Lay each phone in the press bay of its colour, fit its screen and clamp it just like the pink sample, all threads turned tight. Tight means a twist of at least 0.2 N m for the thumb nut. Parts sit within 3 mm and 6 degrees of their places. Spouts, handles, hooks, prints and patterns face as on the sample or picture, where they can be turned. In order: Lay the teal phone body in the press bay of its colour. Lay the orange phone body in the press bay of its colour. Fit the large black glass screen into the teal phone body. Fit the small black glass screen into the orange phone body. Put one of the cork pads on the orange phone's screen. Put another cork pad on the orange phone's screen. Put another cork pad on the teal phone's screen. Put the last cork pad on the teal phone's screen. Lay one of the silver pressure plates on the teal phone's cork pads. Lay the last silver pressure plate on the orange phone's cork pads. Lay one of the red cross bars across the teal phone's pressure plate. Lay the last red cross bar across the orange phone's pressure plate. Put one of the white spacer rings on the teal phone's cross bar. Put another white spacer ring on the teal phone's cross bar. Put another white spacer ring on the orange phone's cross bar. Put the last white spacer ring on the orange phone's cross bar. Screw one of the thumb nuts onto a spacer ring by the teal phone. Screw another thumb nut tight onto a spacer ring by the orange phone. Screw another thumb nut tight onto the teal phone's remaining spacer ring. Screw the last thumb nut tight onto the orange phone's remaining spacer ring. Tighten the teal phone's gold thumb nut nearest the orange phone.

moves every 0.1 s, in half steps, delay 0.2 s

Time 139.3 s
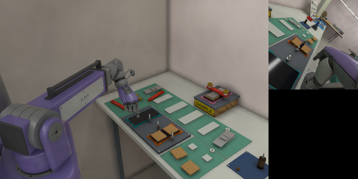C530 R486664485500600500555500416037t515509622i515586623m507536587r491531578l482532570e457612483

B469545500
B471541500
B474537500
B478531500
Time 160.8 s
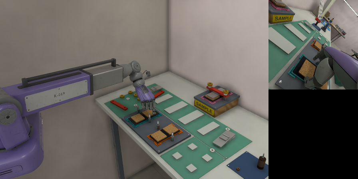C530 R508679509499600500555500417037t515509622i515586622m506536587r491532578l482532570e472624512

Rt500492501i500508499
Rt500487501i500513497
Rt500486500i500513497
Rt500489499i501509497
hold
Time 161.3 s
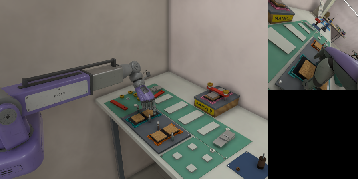C530 R508679509499600500555500417053t515499623i515597621m506536587r491532578l482533570e472625512

Ri500502499
hold
R500498500500498500500t500502500i500498501
R503494519500488500500t500505500i500495502
R507492543500472500500t500508500i500492502
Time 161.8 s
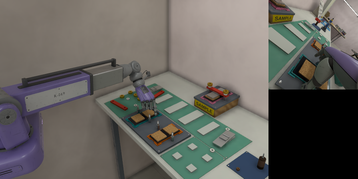C530 R508679509499600500555500417065t515490622i516603619m506536587r491532578l482533570e472625512

R511490574500450500500t500510500i500491502
R514488601502432499500t500509499i499491501
R516490614502424499500t499511492i499492495
R517492620502420499500t500511487i500491490
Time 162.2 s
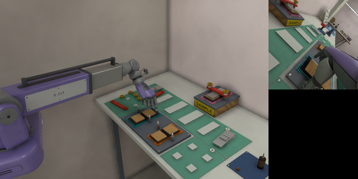C530 R509678517499600499570500429052t515499622i516595621m506536587r491532578l482533570e471624516

R519496622503418501500t501509487i501491486
R519500622503418501500i502490489
R517506623504418499500t501506496i501496494
R516508619504422499500t500504498i500499499
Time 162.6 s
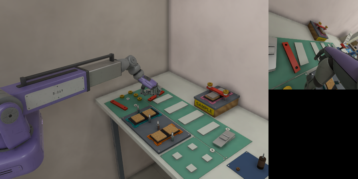C530 R513677542499600498597501476032t516513610i515583612m506536587r491532578l482533570e470623526

R516510600504432499500t500507499i500496499m500499498r500499498l501500499
R513508578504446499500t500501500i500500499m499500500r500499500l500500501
R509504549504464499500t500501500i500500499m500501500l500500501
R504502531502478499500t500499499i500500499m500501501l500500501
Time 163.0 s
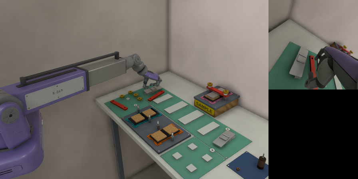C530 R516679566499600498595502530023t516519606i516577606m506536587r492532578l482532570e475625535

R501500516502488499500i500499500r500500499
R500498507
R500498500503498501500
hold
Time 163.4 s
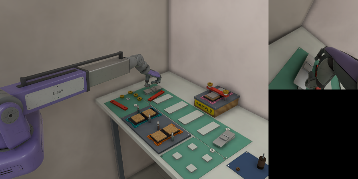C530 R517680574500600499588501548022t516520606i517577605m506537587r492531579l482532571e479626539

hold
R499496498500500500500
hold
R499504498
R499516498
